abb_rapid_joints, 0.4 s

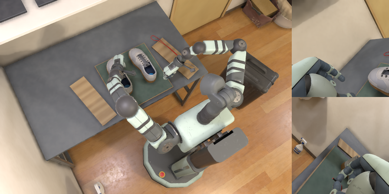R joints 100 49 90 121 50 -20 -92, 383 -53 910, -7 11 -99, 6 99 11, 0, tips 15 32 91, 16 43 92, 5 37 53, -9 36 47. L joints 149 19 3 108 -21 1 -21, 571 138 986, 16 -38 -91, -91 31 -29, 15, tips 13 -20 105, 13 -60 106, 5 -37 63, -8 -34 56. Torso joints 640. Base. Camera -35 455 2260, 26 -23 -94, -52 -85 6
T_ROB_R: MoveAbsJ [99.7,49.0,90.3,121.3,49.6,-20.2,-91.7], vmax, fine, tool0;
T_ROB_R: g_MoveTo 0.0;
T_ROB_R: Set_thumb [14.6,32.0,90.8];
T_ROB_R: Set_index [15.9,43.1,92.2];
T_ROB_R: Set_middle [5.5,37.5,53.1];
T_ROB_R: Set_ring [-8.5,36.0,47.0];
T_ROB_L: MoveAbsJ [149.5,18.8,3.4,108.4,-21.4,0.8,-20.8], vmax, fine, tool0;
T_ROB_L: g_MoveTo 15.3;
T_ROB_L: Set_thumb [12.8,-20.3,104.8];
T_ROB_L: Set_index [12.9,-59.7,105.6];
T_ROB_L: Set_middle [4.9,-36.7,62.8];
T_ROB_L: Set_ring [-8.3,-34.0,55.7];
Set_torso [640.4];
Set_base [0.0,0.0,0.0];

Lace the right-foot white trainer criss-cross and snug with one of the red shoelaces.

T_ROB_R: MoveAbsJ [96.0,52.7,92.7,112.1,41.8,-25.7,-84.7], vmax, fine, tool0;
T_ROB_R: Set_thumb [15.7,39.2,87.2];
T_ROB_R: Set_index [17.5,36.2,87.7];
T_ROB_R: Set_middle [5.4,37.0,53.6];
T_ROB_R: Set_ring [-8.5,35.3,47.2];
T_ROB_L: MoveAbsJ [145.2,23.5,6.5,105.5,-24.0,3.6,-14.2], vmax, fine, tool0;
T_ROB_L: g_MoveTo 9.8;
T_ROB_L: Set_thumb [12.8,-23.3,104.5];
T_ROB_L: Set_index [12.9,-54.6,105.3];
T_ROB_L: Set_middle [4.9,-36.8,62.3];
T_ROB_L: Set_ring [-8.0,-33.8,55.9];
Set_base [-0.1,0.0,0.0];
